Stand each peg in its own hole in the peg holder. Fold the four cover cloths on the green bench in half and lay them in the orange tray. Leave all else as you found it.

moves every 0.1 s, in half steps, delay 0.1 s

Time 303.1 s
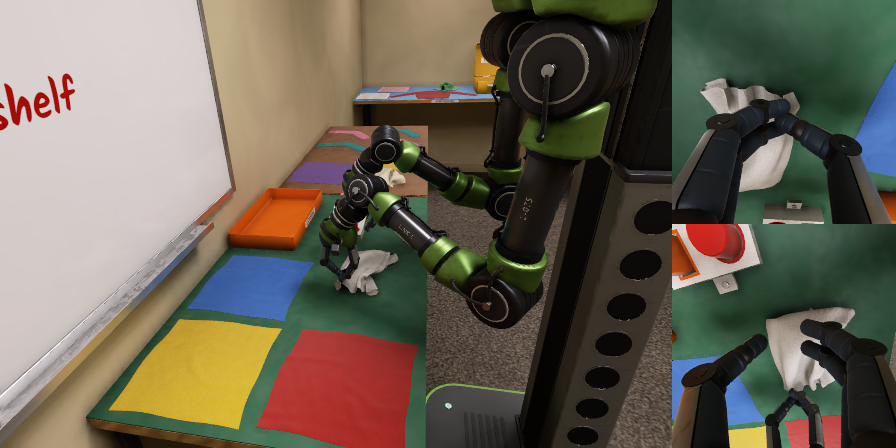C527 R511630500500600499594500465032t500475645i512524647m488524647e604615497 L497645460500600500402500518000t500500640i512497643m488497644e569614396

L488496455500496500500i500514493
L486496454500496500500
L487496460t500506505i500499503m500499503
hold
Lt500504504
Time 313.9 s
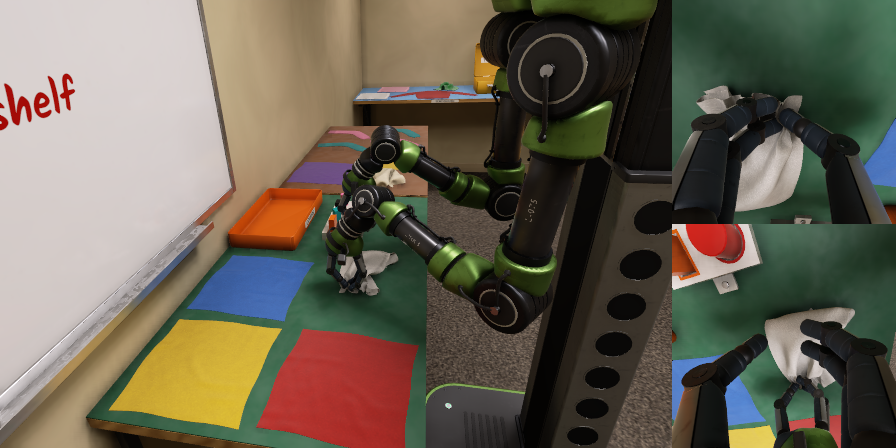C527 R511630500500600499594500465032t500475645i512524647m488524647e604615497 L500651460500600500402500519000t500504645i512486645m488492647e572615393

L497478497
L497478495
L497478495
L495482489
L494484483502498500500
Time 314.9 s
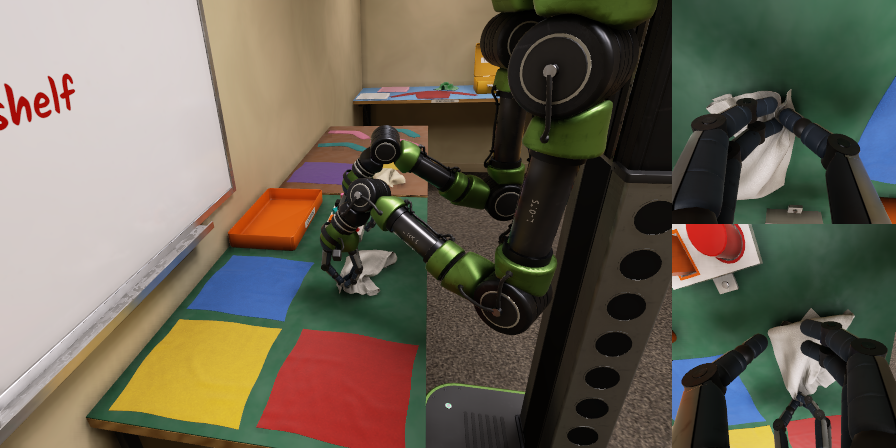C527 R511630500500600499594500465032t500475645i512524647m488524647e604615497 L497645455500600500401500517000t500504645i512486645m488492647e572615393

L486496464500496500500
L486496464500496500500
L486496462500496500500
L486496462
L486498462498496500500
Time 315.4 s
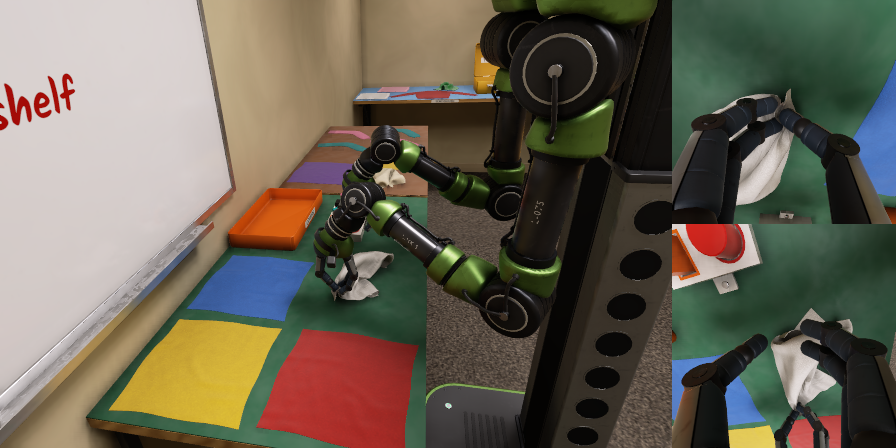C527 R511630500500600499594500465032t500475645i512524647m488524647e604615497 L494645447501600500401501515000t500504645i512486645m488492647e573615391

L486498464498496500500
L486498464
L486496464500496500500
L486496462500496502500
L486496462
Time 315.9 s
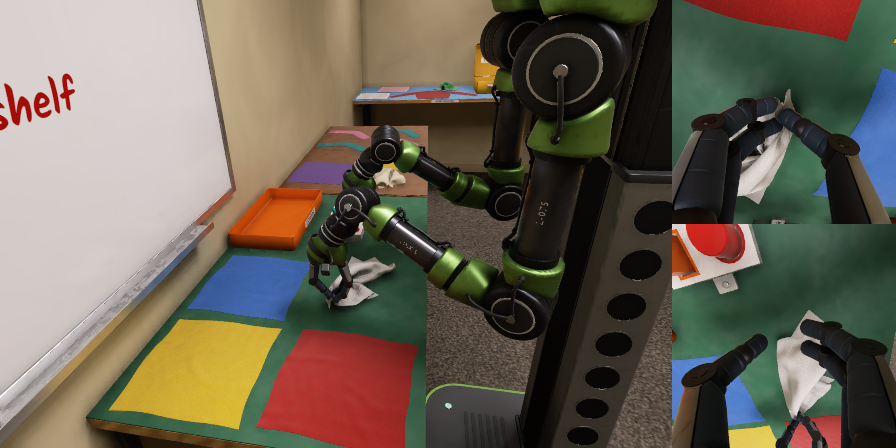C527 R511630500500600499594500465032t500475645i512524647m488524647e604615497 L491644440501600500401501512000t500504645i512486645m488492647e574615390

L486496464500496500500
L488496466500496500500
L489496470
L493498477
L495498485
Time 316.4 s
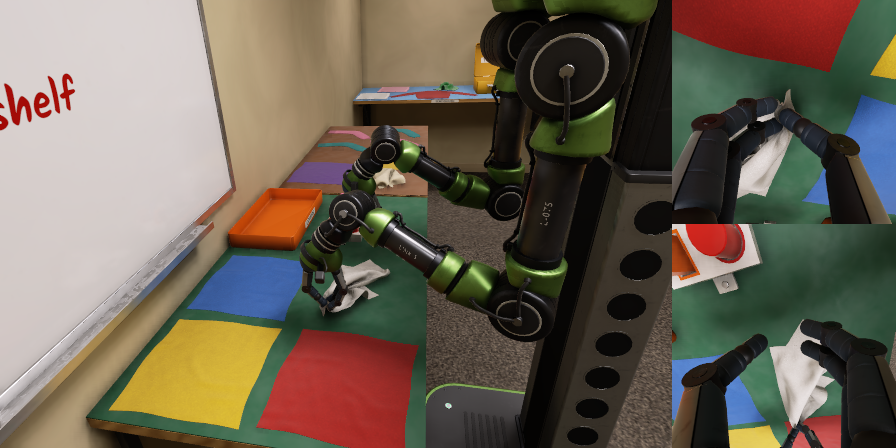C527 R511630500500600499594500465032t500475645i512524647m488524647e604615497 L487644432500600500400500509000t500504645i512486645m488492647e576615389

hold
hold
hold
R498504492500498502500
R497510484
R491522469503496505500 L500500502
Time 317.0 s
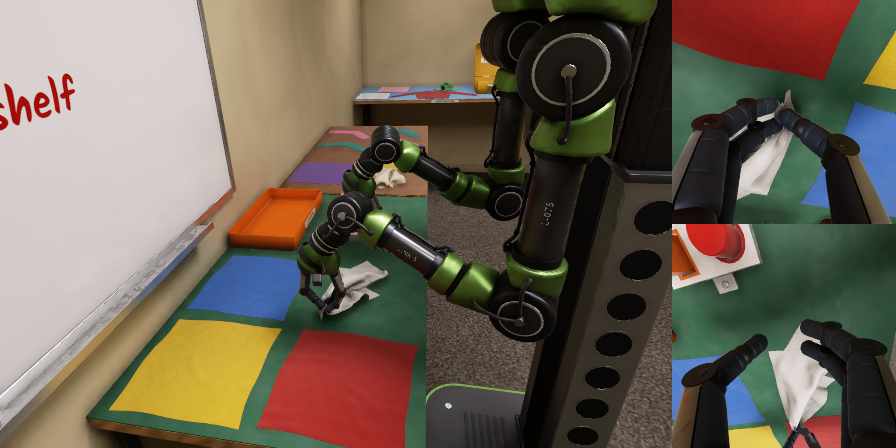C527 R511630499500600499594500465032t500475645i512524647m488524647e604615497 L487644431500600500400500509000t500504645i512486645m488492647e576615389

R486532456504494507500t500499500m500501500
R482540445504490509500 L499500504
R481542439504490509500i500501500 L499498504
R478544437504490509500 L499498504
R478544437502490510500 L499498504
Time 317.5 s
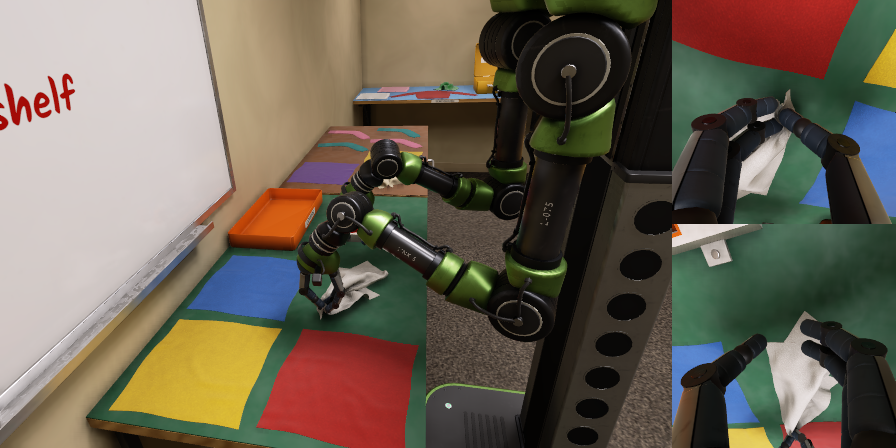C527 R508637491495600502595505469033t500474645i512524647m488524647e606615498 L486644431500600500400500509000t500504645i512486645m488492647e575615389

R481542443502490510500 L499498504
R485538452502492508500 L499498504
R491534467501494506500 L499498504
R496528480 L499498504
R498524492 L499498504
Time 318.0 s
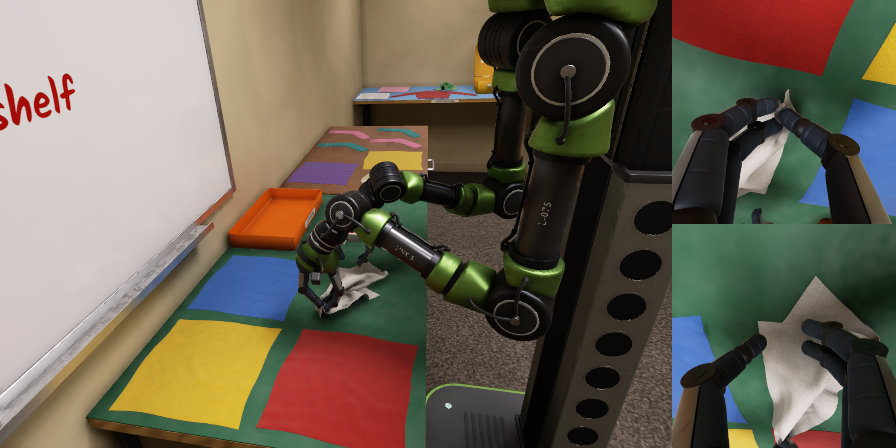C527 R504646480489599503596511475034t500474645i512525647m488525647e606615498 L486644432500600500400500509000t500504645i512486645m488492647e574615390

R499520496 L499498504
R502520498 L499498504
R502518500 L499498504
R502516500
L500500502
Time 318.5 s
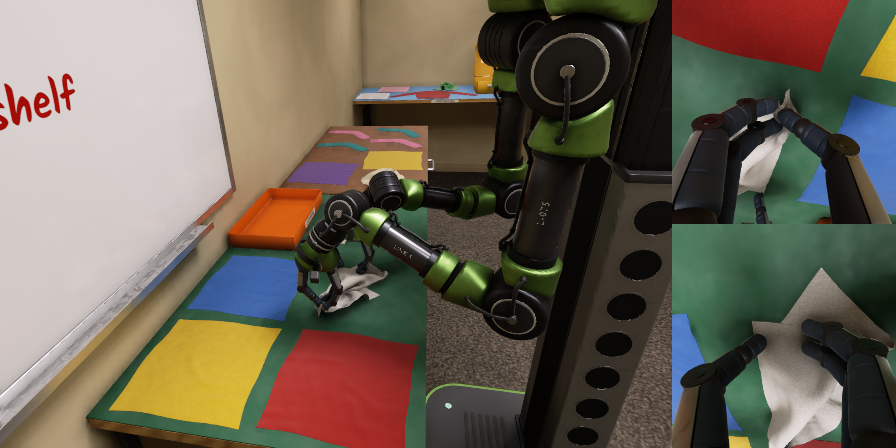C527 R503650479489599503596512476034t500474645i512525647m488525647e607614499 L485643433500600500400500509000t500504645i512486645m488492647e573615390

R502506500 L500500500
Rm500501500
hold
hold
hold
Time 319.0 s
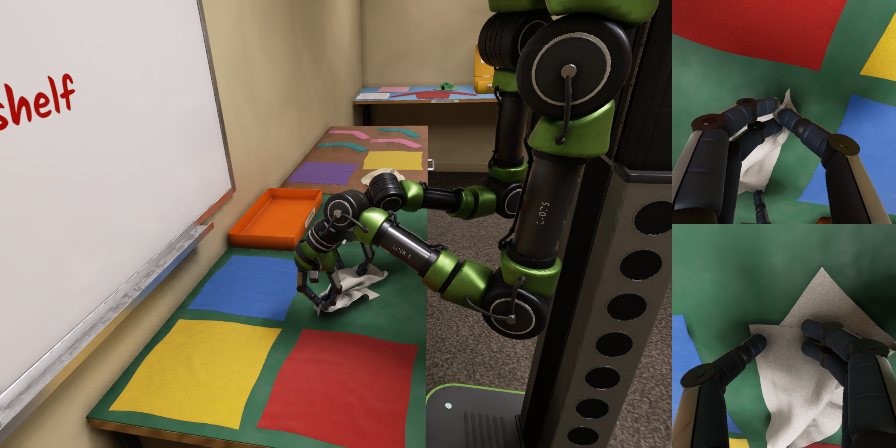C527 R503651479489599503596511476033t500474645i512525646m488524646e607614499 L485644433500600500400500509000t500504645i512486645m488492647e573615390

R502504502500500502500
Rm500502501
R502502502
hold
R502502500
hold
R502502500
R500502500m500502501
R494502501
R488500503
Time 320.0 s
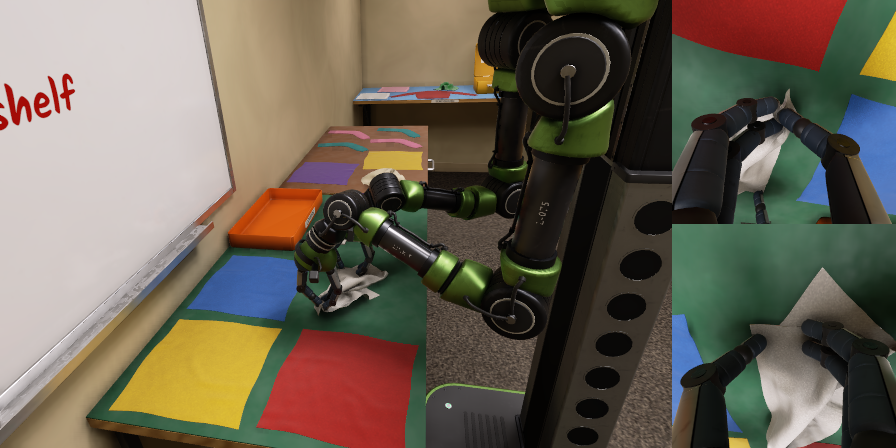C527 R503651479488599503596512476034t500474645i512525647m488525646e607614499 L485644433500600500400500509000t500504645i512486645m488492647e573615390

R485502505
R483500506500500502500
R481500506m500499501
R480500504
R480500504m500497500
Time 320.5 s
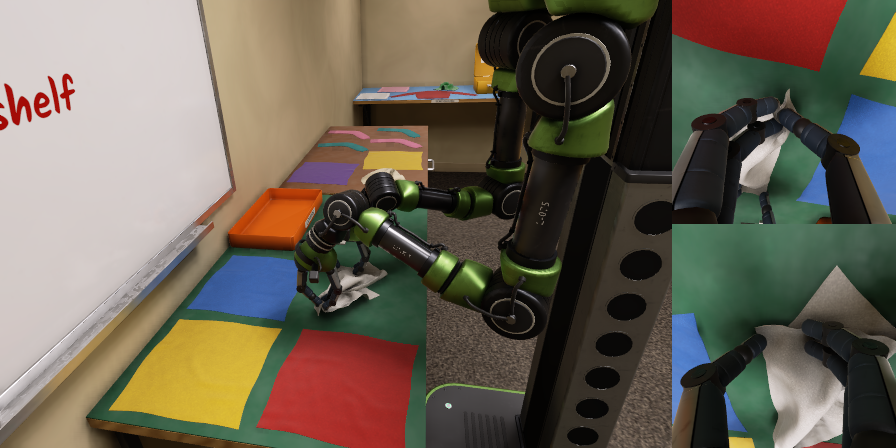C527 R500651479488599503596512476035t500474645i512525647m488528647e605615498 L485644433500600500400500509000t500504645i512486645m488492647e573615390

R482500504
R482500504m500497499
R482498504m500497499
R482498504
R480498504m500499500
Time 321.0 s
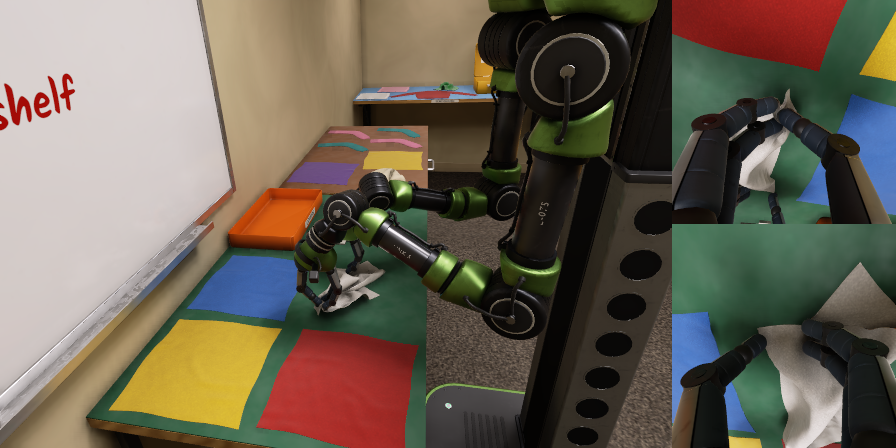C527 R496651480488599503596513476034t500474645i512525647m488525647e601615497 L485644433500600500400500509000t500504645i512486645m488492647e573615390

R482500504m500501500
R486502503m500501500
R493502504
R497502503
hold
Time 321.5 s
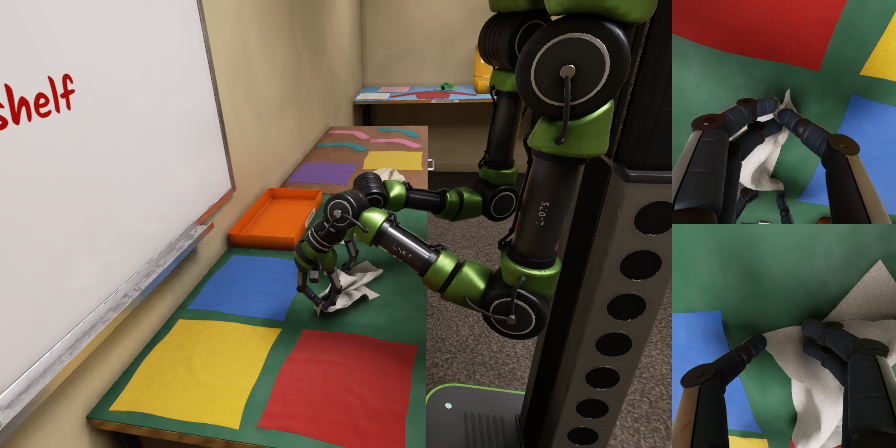C527 R492651481488599503596513476034t500474645i512525647m488525646e598615496 L485643433500600500400500509000t500504645i512486645m488492647e573615390

hold
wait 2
R502498498500500498500
Ri500499500
R499494494499500494500t500504499i500496499m500497500
R500490492498500492500t500501500i500499500m500498500
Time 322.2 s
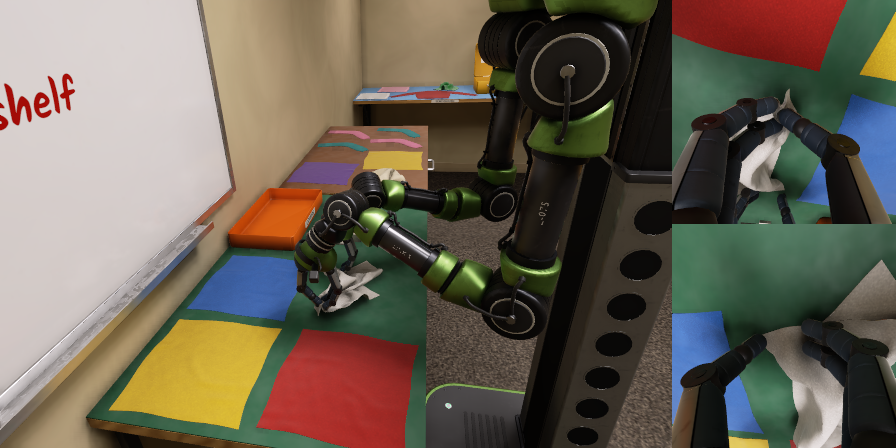C527 R492651481489599503596512476034t500474645i512525647m488525646e598615496 L485644433500600500400500509000t500504645i512486645m488492647e573615390

R500490490498500490500t500503500i500497500
R502492489498500490500t500499500i500501500
R502498491498500492500t500499500
R502502491499500494500i500501500
R503506493
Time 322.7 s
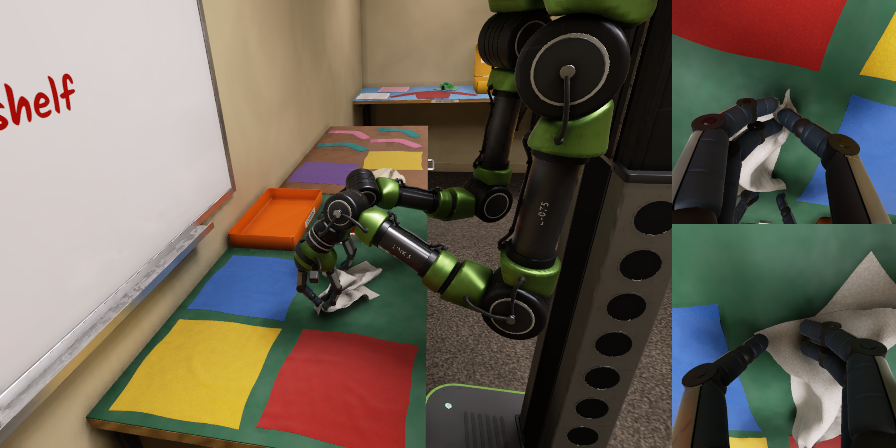C527 R492650479495600501597505476031t500476645i512524646m488523646e594615495 L485644433500600500400500509000t500504645i512486645m488492647e573615390

R503508493
R503506493500500498500
R503506495
hold
hold
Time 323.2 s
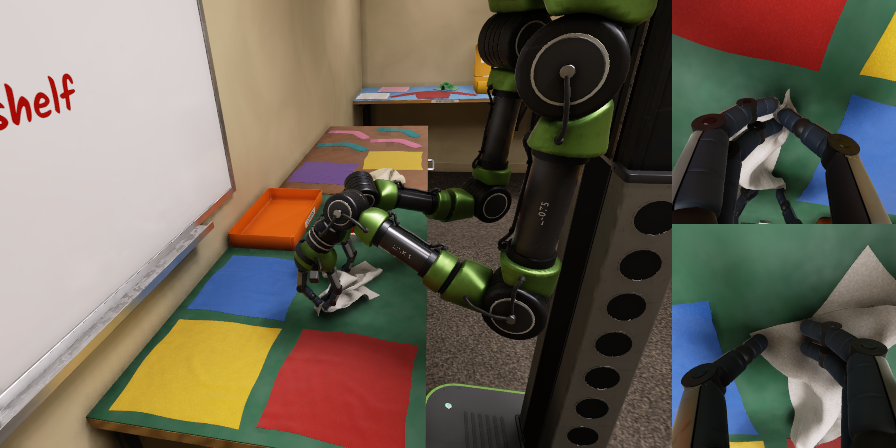C527 R492651478497600501597503476031t500475645i512524647m488523646e593615495 L485644433500600500400500509000t500504645i512486645m488492647e573615390

Rm500501500
hold
Rm500501501
hold
hold
R502502500
hold
R502504500m500502500
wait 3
Rm500502501
hold
hold
Rt500504501i500495500m500496501
hold
Rt500504500i500495500m500496500
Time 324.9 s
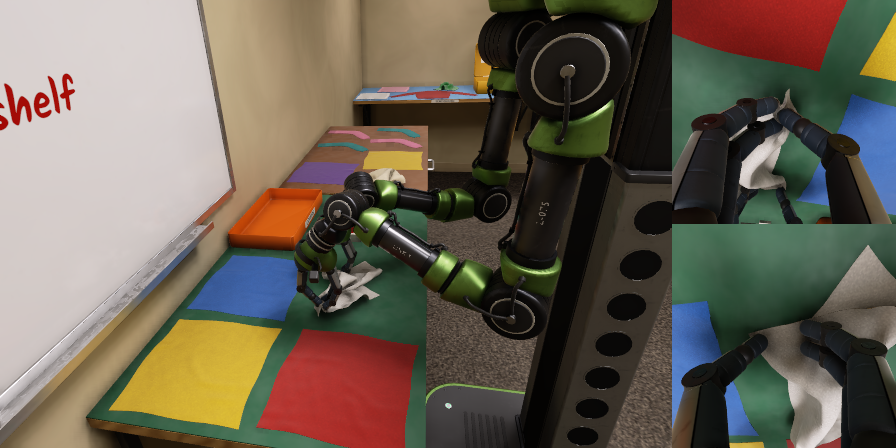C527 R492651478497600501597503476030t500476645i512523647m488523646e593614495 L485644433500600500400500509000t500504645i512486645m488492647e573615390

R500504500t500506500i500495500m500495500
Rt500506500i500495500m500495500
Rt500505500i500495500m500495500
Rt500506500i500495500m500495500
Rt500506500i500495500m500496500
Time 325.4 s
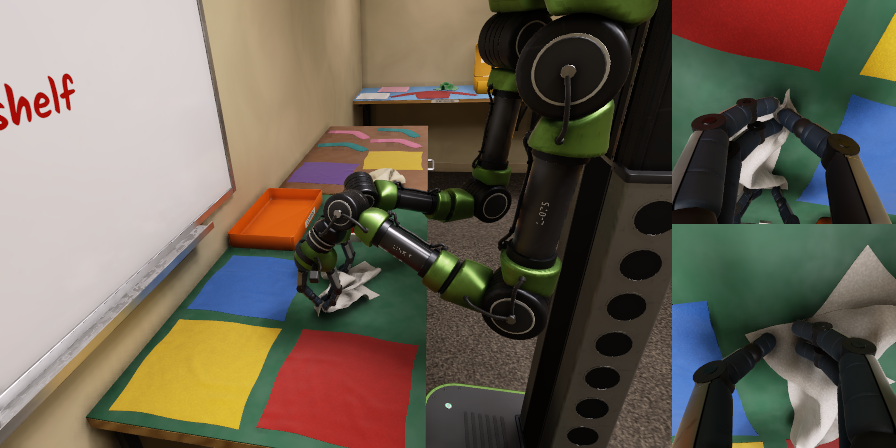C527 R492651478497600501597503476015t500484646i512515647m488517646e593614495 L485644433500600500400500509000t500504645i512486645m488492647e573615390

Rt500506500i500495500m500496501
Rt500506500i500494500m500496501
R500504502t500506500m500496501
Rt500506500i500494500m500495500
Rt500506500i500494500m500494500
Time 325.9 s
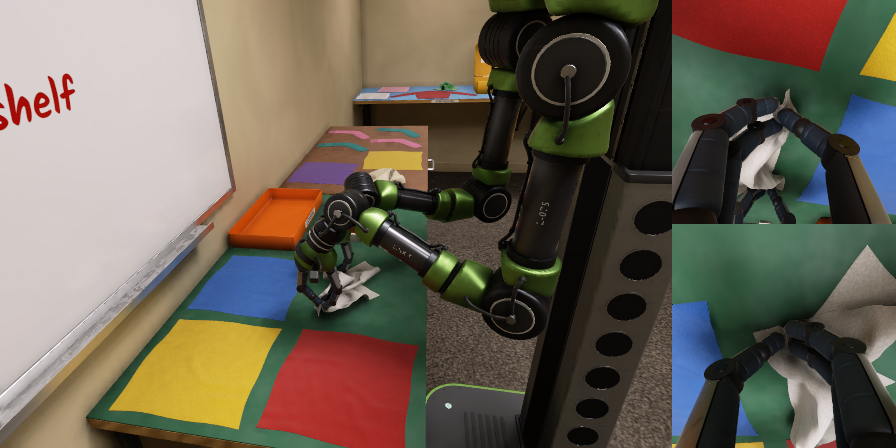C527 R492652478497600501597503476001t500493646i512509647m488512647e593614495 L485643433500600500400500509000t500504645i512486645m488492647e573615390

Ri500494500m500494500
R502504500i500498499m500494499
Rt500503499m500493499
R502504500m500492499
Rt500505497i500495498m500496498
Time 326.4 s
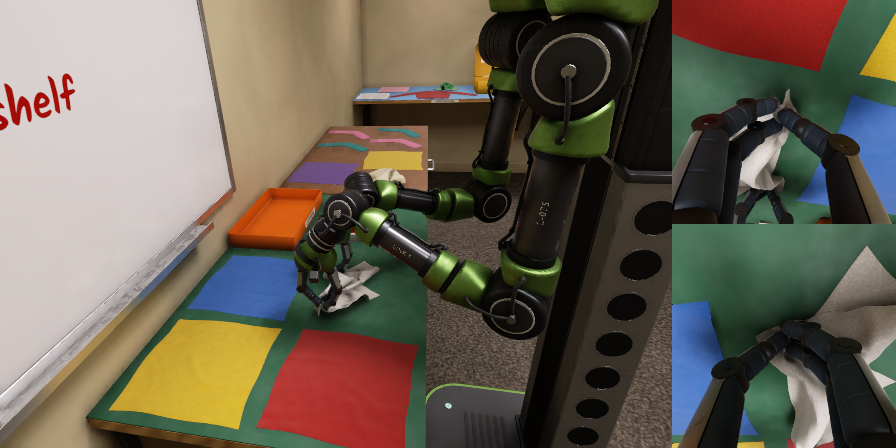C527 R492651478497600501597503476000t500495647i512508647m488508648e593614495 L485644433500600500400500509000t500504645i512486645m488492647e573615390

Rt500509496i500493498m500494497
Rt500511495i500492497m500492496
R502502502
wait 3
R502498500
R502498502
R504492501500500498500
R505486503
R505478503500500498500
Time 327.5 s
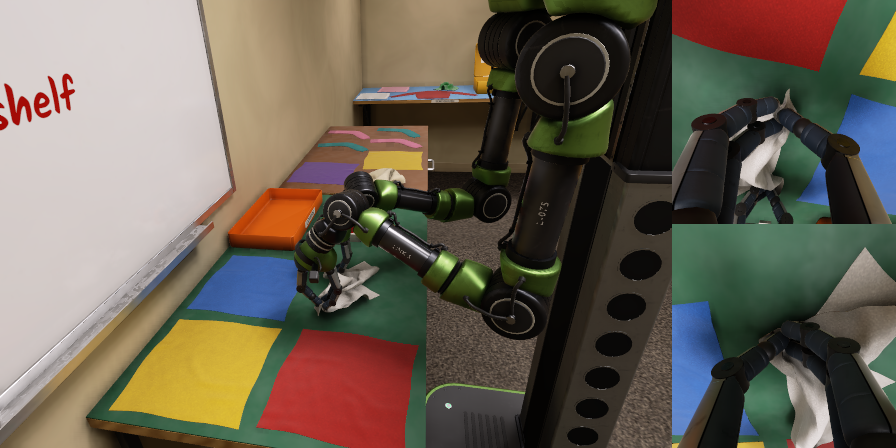C527 R492651478497600501597503476000t500496647i512506647m488508648e593615495 L485644433500600500400500509000t500504645i512486645m488492647e573615390

R505476503500500498500
R505476503499500496500
R505476503
R505476503
R504478501500500498500
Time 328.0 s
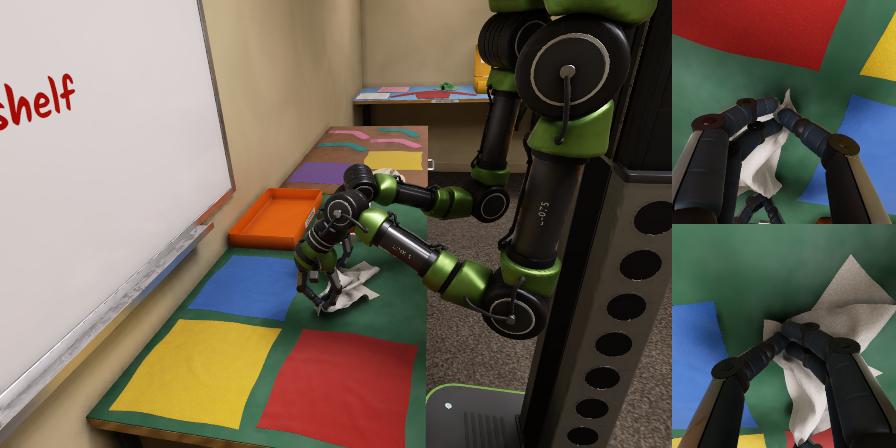C527 R493647479499600500597501476000t500496647i512506647m488508648e591614494 L485644433500600500400500509000t500504645i512486645m488492647e573615390

R504482501
R504486501500500498500
hold
hold
hold
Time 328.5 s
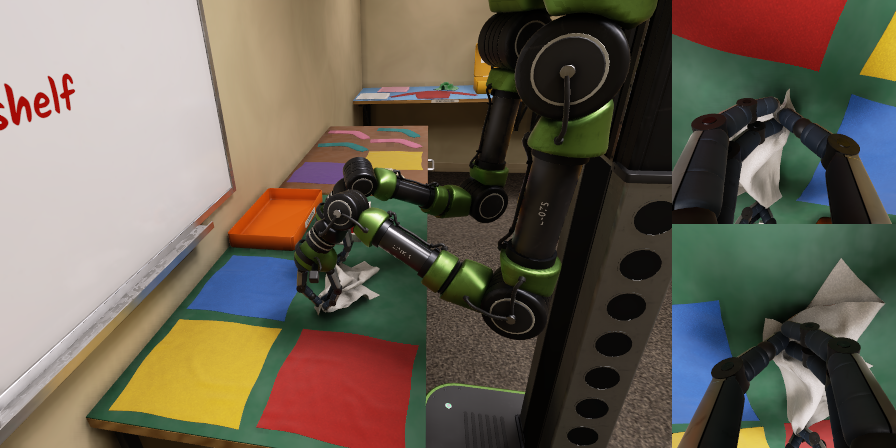C527 R494643479500600500597500476000t500496646i512506647m488508648e590614494 L485644433500600500400500509000t500504645i512486645m488492647e573615390

hold
hold
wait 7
R500496500 L502496500500498500500
R500492502 L500492502
R499484504500502500500 L500484502
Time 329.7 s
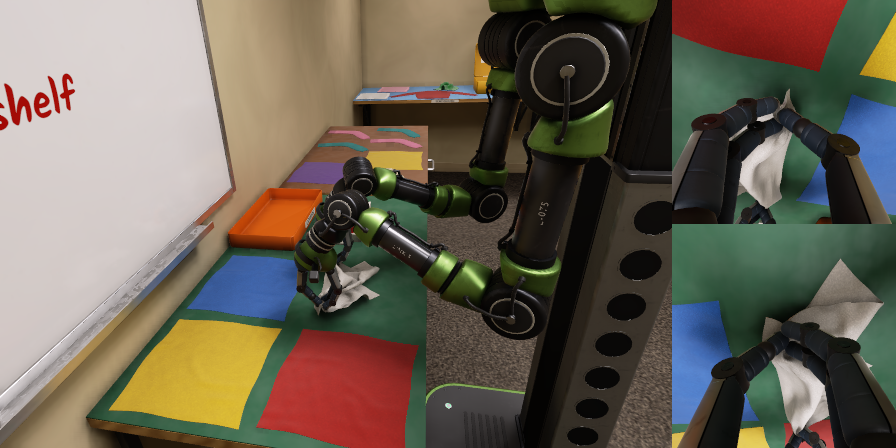C527 R494643479500600500597500476000t500496646i512506647m488508648e590614494 L485643433500600500400500509000t500504645i512486645m488492647e573615390

R499476506500504500500 L498478502
R497468507500506500500 L498472502500498500500
R498464509500506500500 L497468505
R498460509500506500500 L497466505500496500500
R498460511500506500500 L495464505
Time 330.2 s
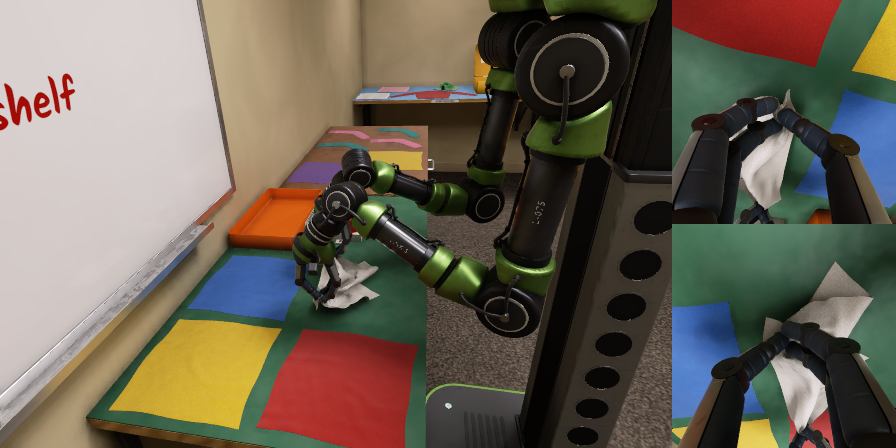C527 R493638480500600500596500473000t500496646i512506647m488508648e588614494 L484639434500600500400500507000t500504645i512486645m488492647e571615392

R498460509500506500500 L497464505498496500500
R498460509500506500500 L495464505
R498460509500506500500 L495464505
R498460511500506500500 L497466505500498500500
R498460511500506500500 L497464505
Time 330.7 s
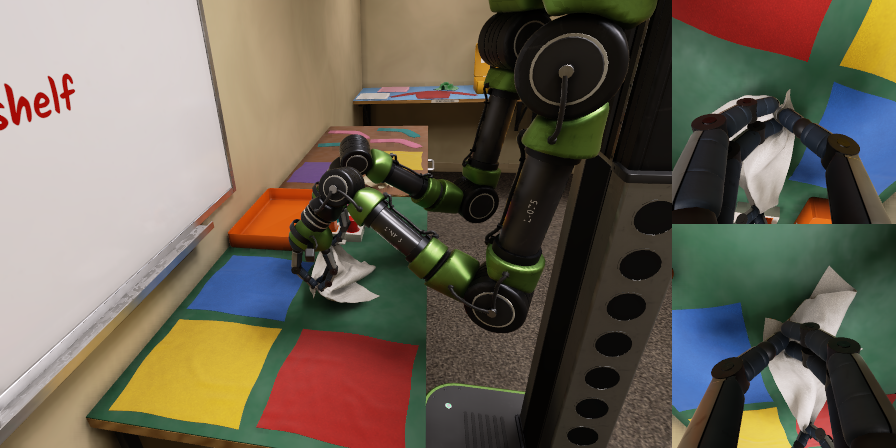C527 R492630482500600500595500469000t500496646i512506647m488508648e584613493 L483632435500600499400500505000t500504645i512486645m488492647e567614394

R498460509500506500500 L497464505500496500500
R498458509500506500500 L497464505
R498458509 L497464505500496500500
R497456507500504500500 L497462505
R499456504500504500500 L497460503
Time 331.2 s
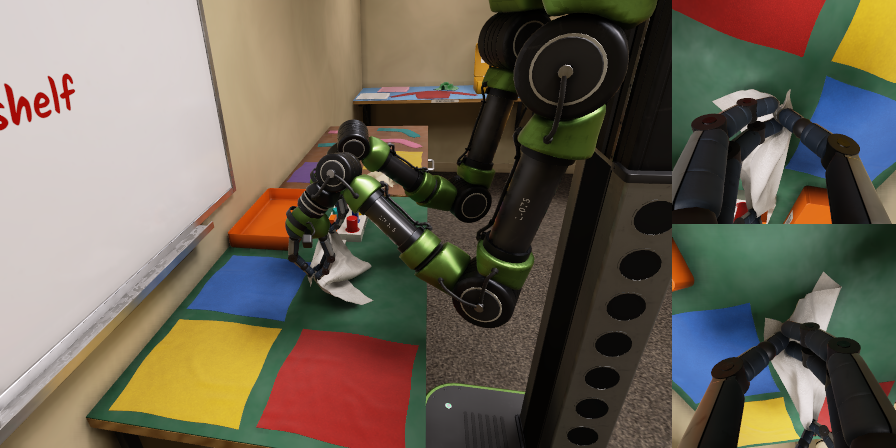C527 R491622484500600500594500465000t500496646i512506647m488508648e580613492 L482624436500600500400500503000t500504645i512486645m488492647e563613397

R498456502 L497458503500498500500
R498454502500504500500 L496458501
R498454502 L498458500
R497452503 L498458500500498500500
R496452501502502500500 L498458500
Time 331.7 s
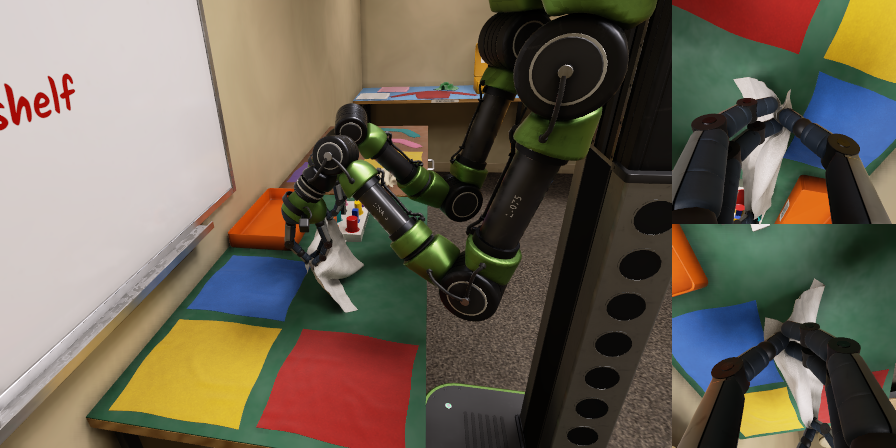C527 R491613485500600500593500463000t500496646i512506647m488508648e574611491 L481616437500600500400500502000t500504645i512486645m488492647e558612400

R498452500502504500500 L498456502
R498454500 L497456503500498500500
R498454502 L498456500
R498454502500502500500 L498458500
R498452502 L498458500500498500500
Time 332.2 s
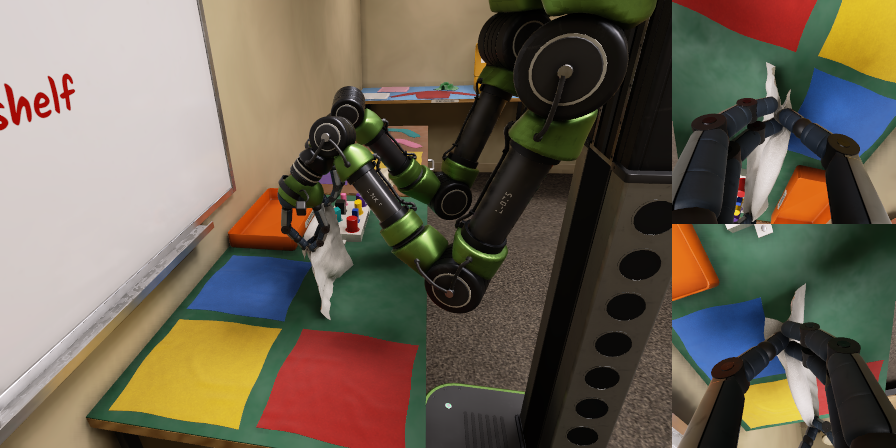C527 R490603485500600500592500461000t500496646i512506647m488508648e567608490 L480607437500600500400500501000t500504645i512486645m488492647e552610403

R498456500500502500500 L498460500
R498462500500502500500 L498464500
R500472500 L500472500
R500478500500502500500 L500482500
hold
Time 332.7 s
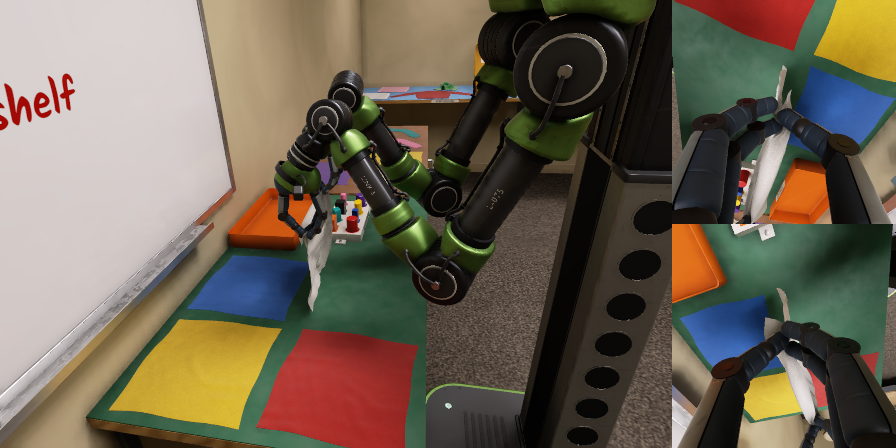C527 R489595486500600500592500460000t500496646i512506647m488508648e560606489 L479600437500600500400500500000t500504645i512486645m488492647e547608407

L502494500
hold
L502498500
hold
hold
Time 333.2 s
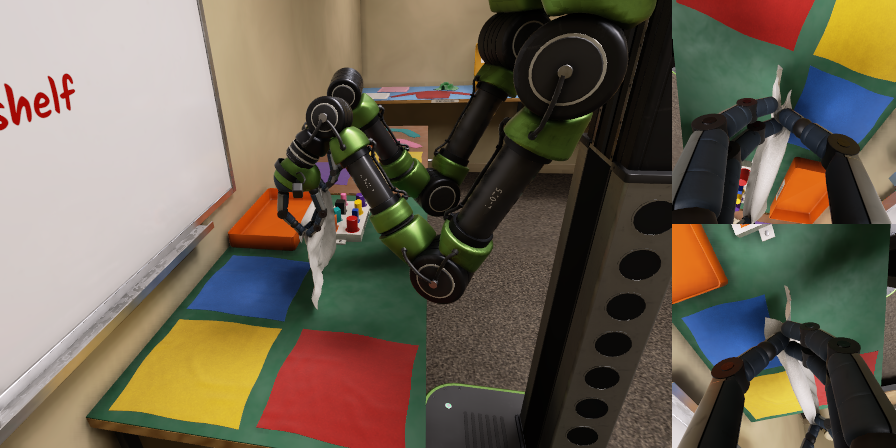C527 R489594486500600500591500460000t500496646i512506647m488508648e559605488 L479599437500600500400500500000t500504645i512486645m488492647e546608407

hold
hold
hold
hold
hold
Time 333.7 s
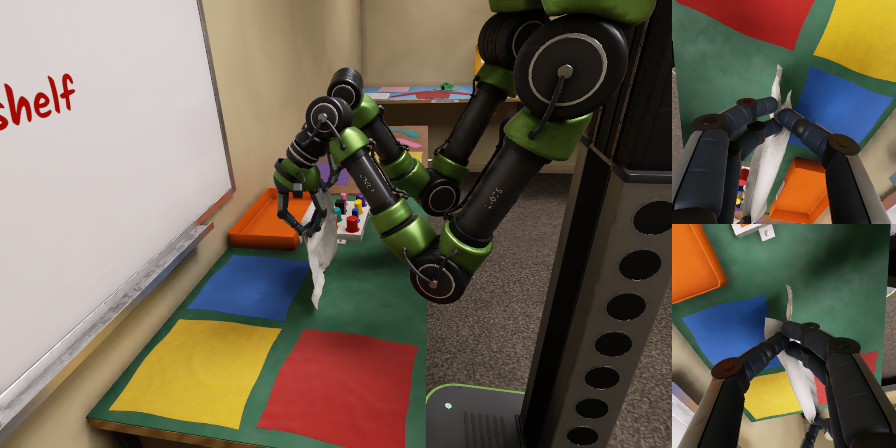C527 R489594486500600500591500460000t500496646i512506647m488508648e559605488 L479600437500600500400500500000t500504645i512486645m488492647e546608407

hold
hold
hold
hold
hold
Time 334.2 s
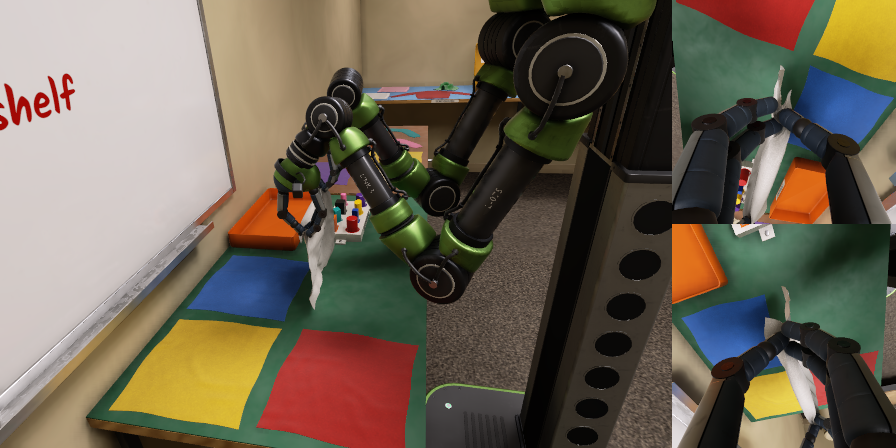C527 R489594486500600500591500460000t500496646i512506647m488508648e559605488 L479600437500600500400500500000t500504645i512486645m488492647e546608407

hold
hold
hold
R502502500 L502500500
R500506500 L500502500
R500512502 L500506500
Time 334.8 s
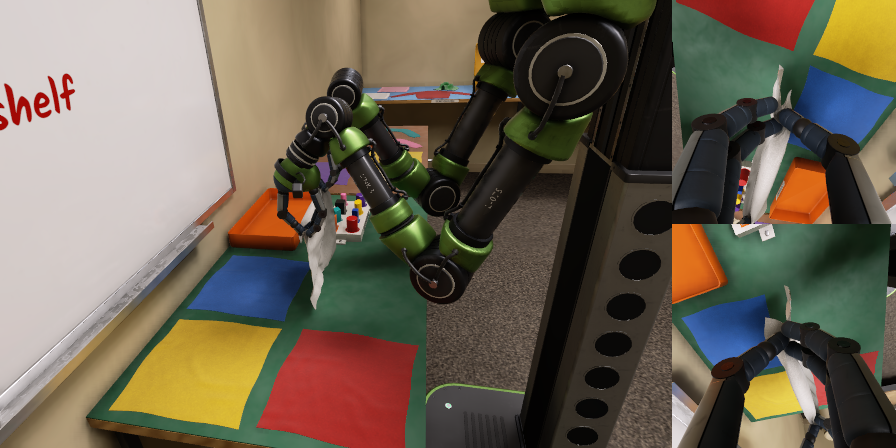C527 R489595486500600500591500460000t500496646i512506647m488508648e559605488 L479600437500600500400500500000t500504645i512486645m488492647e546608407

R500518502 L498510500
R502524502 L500514500
R504526499498500502500 L504516499
R510526498 L512516497
R518524496 L518516496
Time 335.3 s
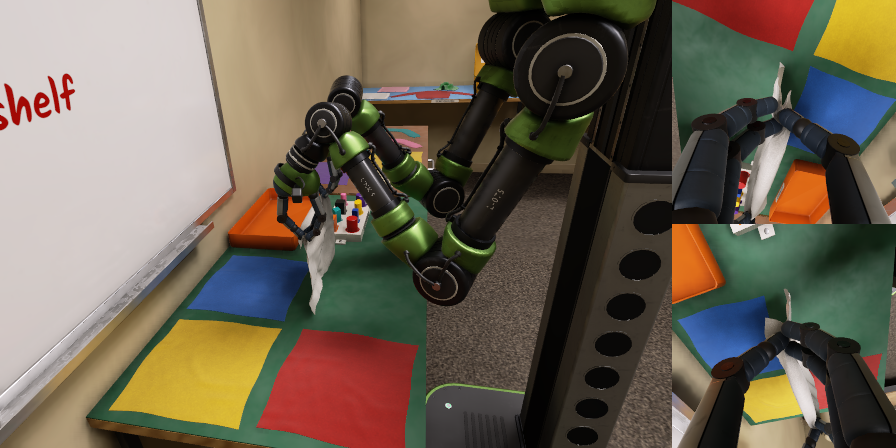C527 R489599486500600500591500460000t500496646i512506647m488508648e562606489 L479602437500600500400500500000t500504645i512486645m488492647e547608406

R527522494 L525516494
R533520493 L531518493
R536518494 L535518492
R536518494 L537518492
R538520494 L537520492
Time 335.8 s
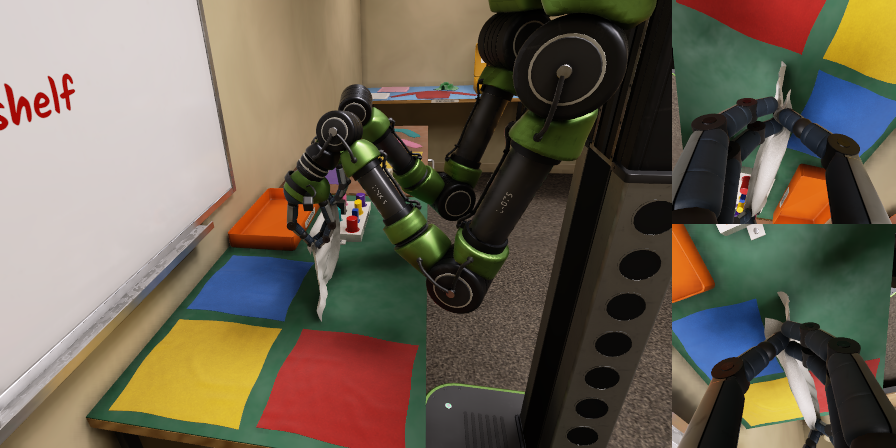C527 R494604485499600500591500460000t500496646i512506647m488508648e569609490 L484606436500600500400500500000t500504645i512486645m488492647e553611403

R537524492500498500500 L537522492
R537526492500496500500 L537524492500502500500
R537528492 L538526494500504500500
R535528492500496500500 L537528492500506500500
R535530492500496500500 L535530492500506500500
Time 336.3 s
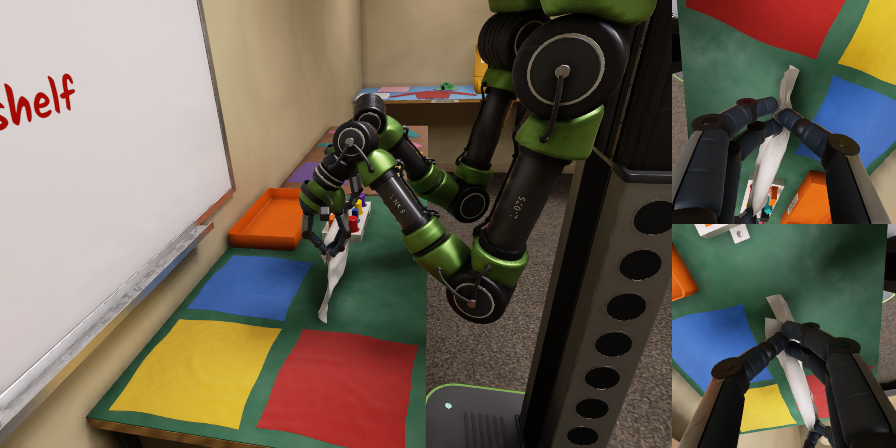C527 R501609483499600500592500461000t500496646i512506647m488508648e578612491 L491611434500600500400500501000t500504645i512486645m488492647e561613399

R535530492500494500500 L535530492
R535530492500494500500 L535530492500504500500
R535528492500494500500 L536530494500506500500
R535530492 L536528494
R535530492500496500500 L536530494500506500500
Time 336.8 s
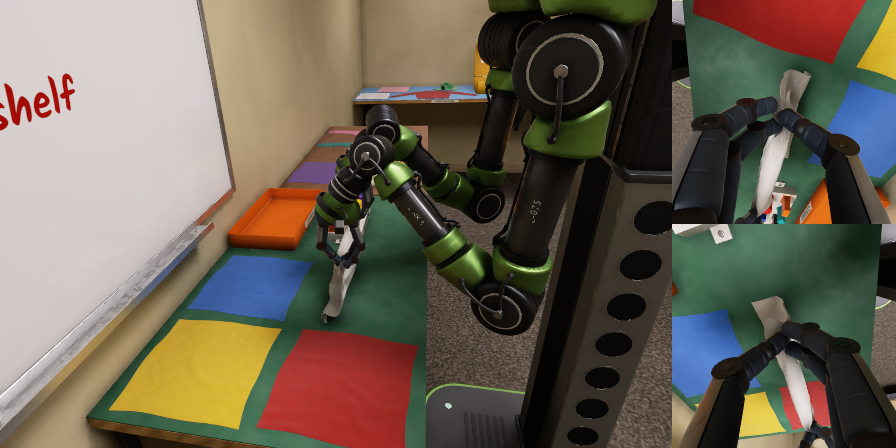C527 R508615482500600500594500465000t500496646i512506647m488508648e588614493 L498617433500600500400500505000t500504645i512486645m488492647e570615393

R535530492500494500500 L537530492
R538530494 L537530492500506500500
R538530494500494500500 L537528492
R538530494 L535528492500506500500
R535530492500494500500 L535530492
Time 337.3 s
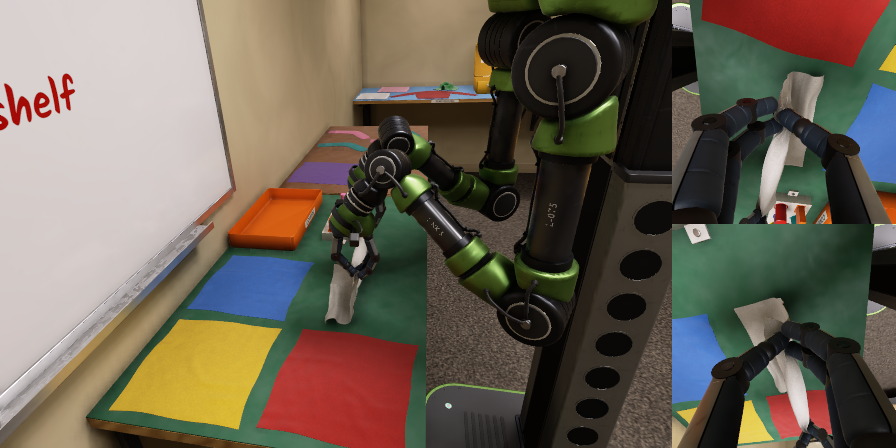C527 R515621480500600500595500468000t500496646i512506647m488508648e599615496 L506624431500600500400500508000t500504645i512486645m488492647e579615386

R535530492 L535530492500506500500
R535530492500494500500 L535530492
R533528493 L531526493502506500500
R529524494500496500500 L529524494
R521518495 L523518495
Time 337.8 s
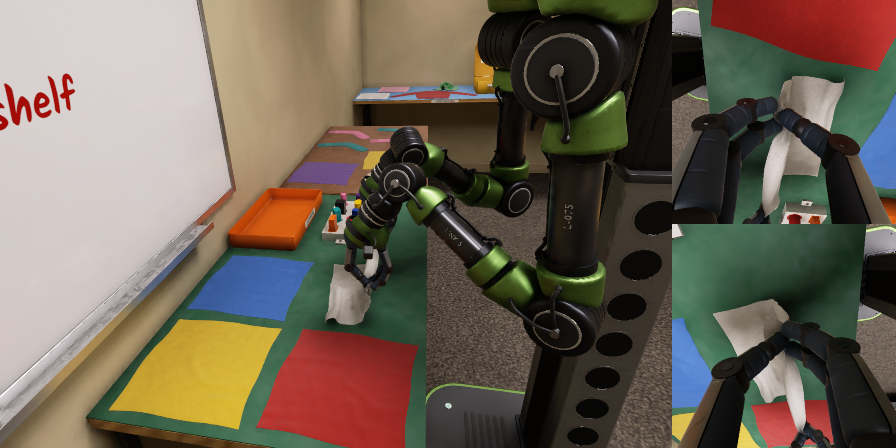C527 R522628479500600500596500471000t500496646i512506647m488508648e609614500 L512630430500600500401500512000t500504645i512486645m488492647e587614379

R516512497500498500500 L516512497500502500500
L510506498
hold
hold
R502500500
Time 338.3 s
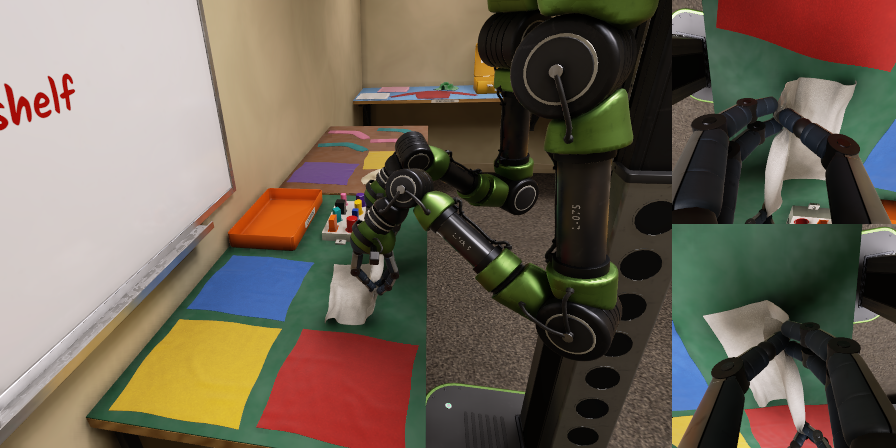C527 R525630478500600500596500472000t500496646i512506647m488508648e613614502 L515632429500600500401500513000t500504645i512486645m488492647e591613376

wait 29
R500500500 L498500500
R496502501 L496502501
R490506502 L492504502
R482508504 L488508503
R477512505 L482510504
R473514506 L479512505
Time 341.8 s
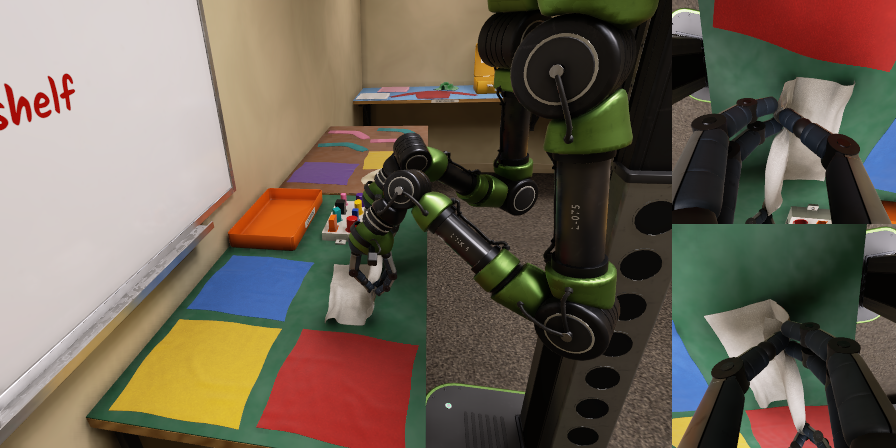C527 R523631478500600500596500472000t500496646i512506647m488508648e612614501 L514633430500600500401500513000t500504645i512486645m488492647e590613376

R473516506 L479514505
R473516506 L478514503
R473516506 L478514503
R471514506 L479514505500500502500
R470516504 L479514505
